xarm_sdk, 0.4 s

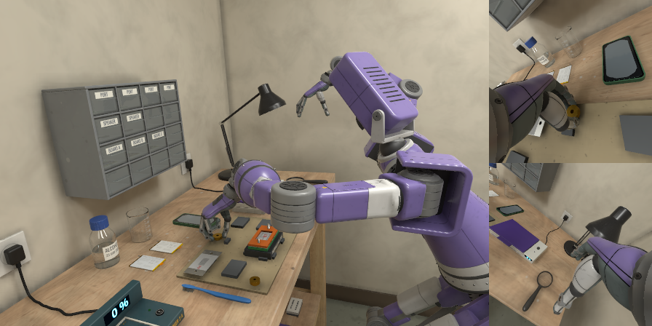R 377 -423 313, 0 0 -100, 100 0 0, 96, tips 15 -12 123, 21 106 124, 4 106 125, -13 107 122. L 624 151 25, 0 0 -100, -91 -41 0, 23, tips 15 -27 124, 24 -64 126, 6 -64 125, -10 -40 60. Base. Camera 248 986 497, 30 -92 -26, -96 -29 -8
right.set_servo_cartesian([376.9, -423.1, 312.8, 180.0, 0.0, 90.0])
right.set_gripper_position(850)
right.move_thumb(14.9, -12.0, 123.1)
right.move_index(21.1, 105.6, 124.2)
right.move_middle(3.9, 106.3, 125.3)
right.move_ring(-12.6, 106.7, 121.6)
left.set_servo_cartesian([624.5, 150.7, 24.7, 179.9, 0.0, -65.9])
left.set_gripper_position(202)
left.move_thumb(14.8, -26.5, 124.3)
left.move_index(23.9, -64.4, 125.7)
left.move_middle(6.4, -64.3, 125.3)
left.move_ring(-10.0, -40.3, 60.3)
base.move(0.0, 0.0, 0.0)

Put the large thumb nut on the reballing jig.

right.set_servo_cartesian([376.9, -423.1, 312.7, 180.0, 0.0, 90.0])
left.set_servo_cartesian([624.4, 150.7, 39.3, 179.9, 0.0, -65.4])
left.set_gripper_position(70)
left.move_thumb(15.9, -37.7, 122.1)
left.move_index(22.8, -57.5, 123.9)
left.move_middle(6.3, -59.7, 123.9)
left.move_ring(-9.9, -41.3, 56.9)
base.move(0.0, 0.2, 0.0)
